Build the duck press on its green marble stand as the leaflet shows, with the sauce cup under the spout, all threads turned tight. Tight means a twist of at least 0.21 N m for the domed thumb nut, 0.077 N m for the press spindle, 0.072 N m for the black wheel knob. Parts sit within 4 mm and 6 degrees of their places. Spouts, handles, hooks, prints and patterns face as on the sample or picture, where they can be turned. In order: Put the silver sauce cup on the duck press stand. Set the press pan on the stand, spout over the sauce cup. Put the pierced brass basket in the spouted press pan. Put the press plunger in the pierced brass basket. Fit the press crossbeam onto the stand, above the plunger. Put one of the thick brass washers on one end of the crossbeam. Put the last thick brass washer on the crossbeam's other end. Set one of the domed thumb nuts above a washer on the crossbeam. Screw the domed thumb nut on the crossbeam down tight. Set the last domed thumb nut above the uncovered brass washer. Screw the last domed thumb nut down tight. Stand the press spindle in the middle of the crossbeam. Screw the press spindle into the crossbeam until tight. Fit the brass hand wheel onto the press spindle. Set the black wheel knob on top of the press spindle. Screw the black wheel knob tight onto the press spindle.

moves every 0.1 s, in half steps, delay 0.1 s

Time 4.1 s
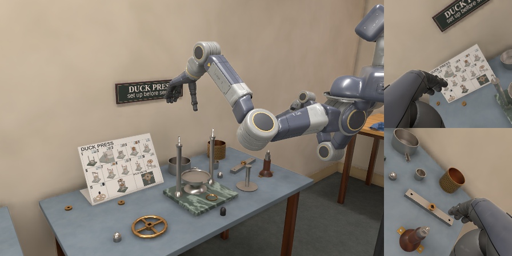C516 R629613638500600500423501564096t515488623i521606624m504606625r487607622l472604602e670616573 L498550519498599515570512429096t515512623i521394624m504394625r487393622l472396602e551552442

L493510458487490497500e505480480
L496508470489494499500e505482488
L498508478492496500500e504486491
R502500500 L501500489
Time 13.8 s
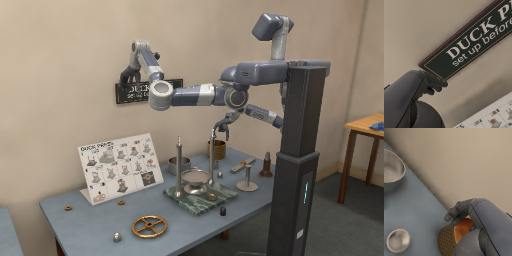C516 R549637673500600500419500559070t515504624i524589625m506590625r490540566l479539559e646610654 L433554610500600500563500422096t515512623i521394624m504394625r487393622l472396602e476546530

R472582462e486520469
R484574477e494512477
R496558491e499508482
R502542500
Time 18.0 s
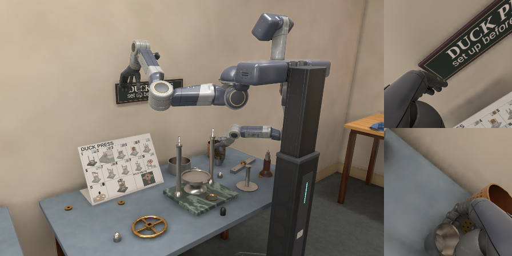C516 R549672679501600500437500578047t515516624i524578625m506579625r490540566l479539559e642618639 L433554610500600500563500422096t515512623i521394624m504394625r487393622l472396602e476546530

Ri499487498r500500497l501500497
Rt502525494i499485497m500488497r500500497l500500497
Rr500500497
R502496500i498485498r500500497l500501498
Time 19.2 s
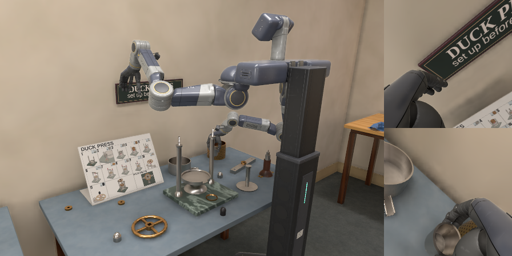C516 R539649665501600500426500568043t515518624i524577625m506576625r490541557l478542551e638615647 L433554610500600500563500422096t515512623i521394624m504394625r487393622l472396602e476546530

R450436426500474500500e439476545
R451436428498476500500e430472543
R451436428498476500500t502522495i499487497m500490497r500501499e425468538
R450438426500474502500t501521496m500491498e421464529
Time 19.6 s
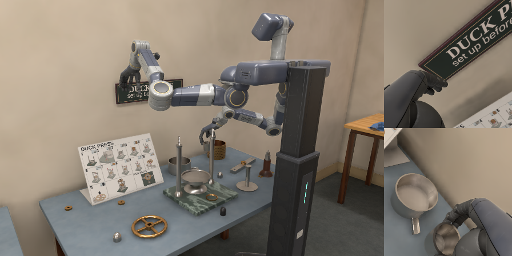C516 R528635649501600500415501552043t515518624i524577626m506576625r490542556l478542551e624610657 L433554610500600500563500422096t515512623i521394624m504394625r487393622l472396602e476546530

R448438427500474502500t501520496i499488498e417460521
R448438427500474500500m500492498e413458514
R450440424500474500500e413456506
R451442422498474500500m500491498e419454498
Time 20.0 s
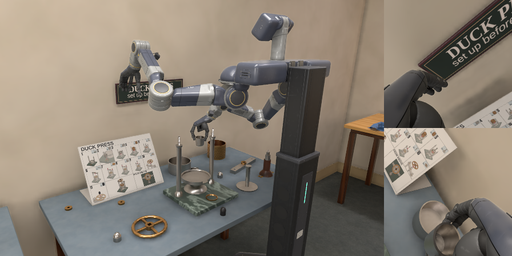C516 R516621632501600501406500534044t515518624i524576625m506576625r490543556l478542551e605601662 L433554610500600500563500422096t515512623i521394624m504394625r487393622l472396602e476546530

R458450416498470500500e427458490
R470462409500464502500e440468484
R497484402500456502500e464486482
R522506399498452500500e485502483
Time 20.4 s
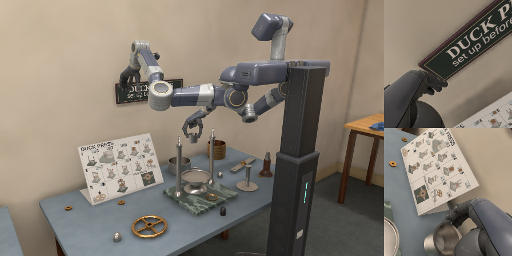C516 R508612615501600501401501513044t515518624i524576626m506576625r490543556l478542551e588592659 L433554610500600500563500422096t515512623i521394624m504394625r487393622l472396602e476546530

R539522403498450500500e500514485
R548532407499452502500e509520485
R551536408498452500500e509520485
R553536410500452500500e504516484
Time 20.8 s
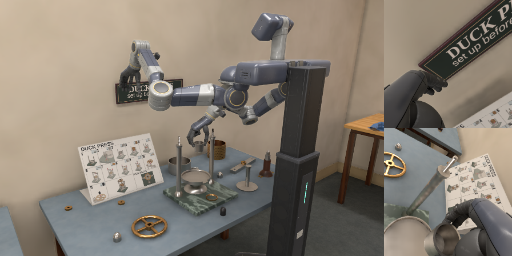C516 R515616594500600501403500476044t515518624i524576626m506576625r490543556l478542551e587594656 L433554610500600500563500422096t515512623i521394624m504394625r487393622l472396602e476546530

R551538410500454500500e500516484
R550546415500456500500e499516482
R543562427500460500500
R535576442498468500500
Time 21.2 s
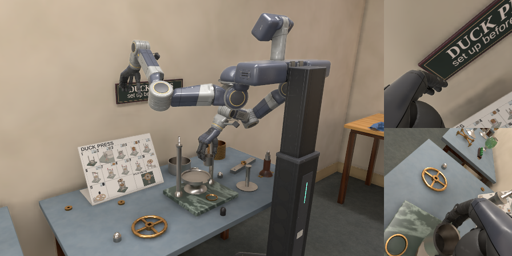C516 R527628572500600501420501440044t515518624i524576626m506576625r490543556l478542551e588598652 L433554610500600500563500422096t515512623i521394624m504394625r487393622l472396602e476546530

R525592461498480500500
R513600480498490500500
R507592494e526522489
R504578499500500500500
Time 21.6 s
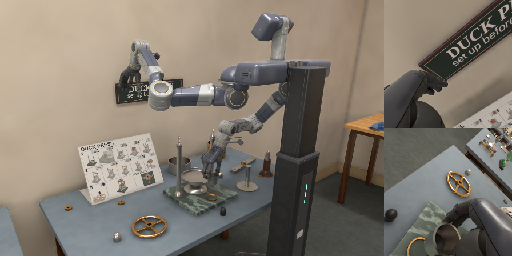C516 R531649565500600500429501430044t515518624i524576626m506576625r490543556l478542551e593605647 L433554610500600500563500422096t515512623i521394624m504394625r487393622l472396602e476546530

R502556501
R502536501
R502518501
R502504500
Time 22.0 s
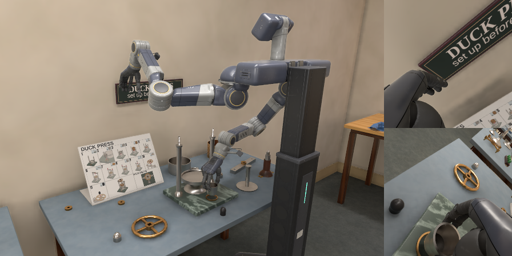C516 R532660565501600501429501430044t515518624i524576626m506576625r490543556l478542551e596608646 L433554610500600500563500422096t515512623i521394624m504394625r487393622l472396602e476546530

hold
hold
Rt503520496
hold
R502500501
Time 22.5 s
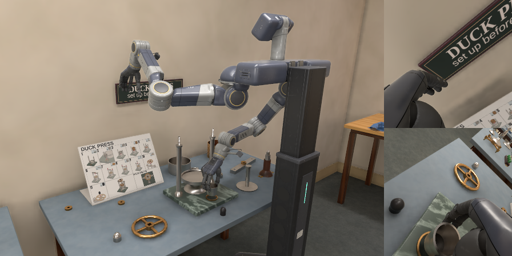C516 R531660565500600501429501430044t515517624i524576626m506576625r490543556l478542551e597608645 L433554610500600500563500422096t515512623i521394624m504394625r487393622l472396602e476546530

R503506503500500502500
R503514503501500504500
R502522501
R502522500
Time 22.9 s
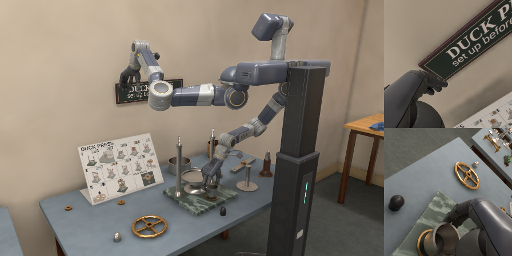C516 R531662566499600501429500430044t516517624i524576626m506576625r490543556l478542551e598608645 L433554610500600500563500422096t515512623i521394624m504394625r487393622l472396602e476546530

R502514500
R502508500
hold
hold
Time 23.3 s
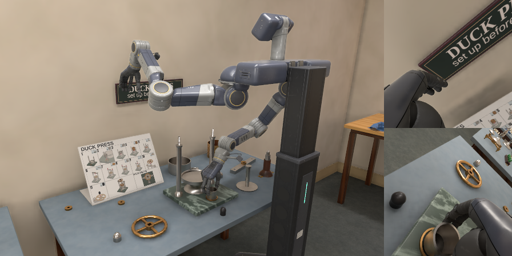C516 R531665565499600501429500430043t516517624i524576626m506576625r490543556l478542551e599609645 L433554610500600500563500422096t515512623i521394624m504394625r487393622l472396602e476546530

R504500499t501516497i499491498m500493498
R504498499t500505500i500497500m500498500
Rt500499500i500501500m500501500
R502496500t500498500i500502500m500502500
R502496501t500497500i500503500m500503500
R502494501t500496500i500504500m500504500
R502488500t500492500i500508500m500508500r500498504l501498502
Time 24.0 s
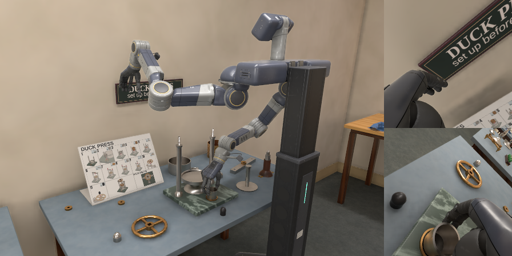C516 R531665565499600501429500430049t516515625i524579625m506578625r490543556l478542551e599609645 L433554610500600500563500422096t515512623i521394624m504394625r487393622l472396602e476546530

R502480500r500499503l500499503
R502468500t500496500i499504500r500498507l501498506
R502458500r500499504
R504460499l500499502e486488510
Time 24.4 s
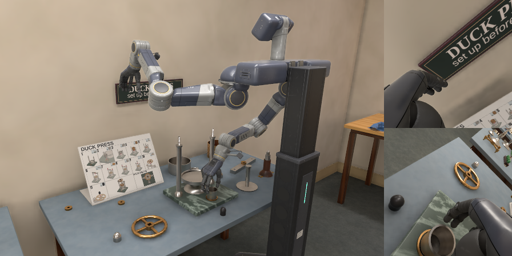C516 R531661566499600501429500430064t515507625i524586626m506586625r490541560l478540554e598608645 L433554610500600500563500422096t515512623i521394624m504394625r487393622l472396602e476546530

R504470499r500500502l500500502
R502484500
R502494500r500500502
Rr500500502l500500502
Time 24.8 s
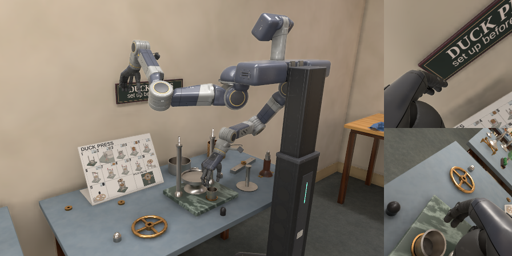C516 R531654566499600501429500430064t515507625i523587626m506586625r490540563l478539557e596607647 L433554610500600500563500422096t515512623i521394624m504394625r487393622l472396602e476546530

Rr500500502
hold
Lr500502500
Li501500500m501500500r500520501l501508504
Li502500500r501551487l503537506
Li502500500m502500500r502562458l507561486
